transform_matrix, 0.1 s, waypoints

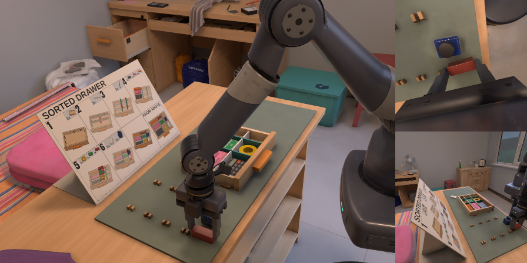R 493 167 39, 0 0 -100, -97 25 0, 60. Base. Camera 284 801 741, 26 -81 -53, -96 -26 -7
matrix: -0.252 -0.968 -0.004 0.493 -0.968 0.252 0.000 0.167 0.001 0.004 -1.000 0.039; gripper: 0.060
base: 0.000 0.000 0.000

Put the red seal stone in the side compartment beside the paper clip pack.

matrix: -0.253 -0.968 -0.005 0.494 -0.968 0.253 -0.002 0.167 0.003 0.004 -1.000 0.063; gripper: 0.055
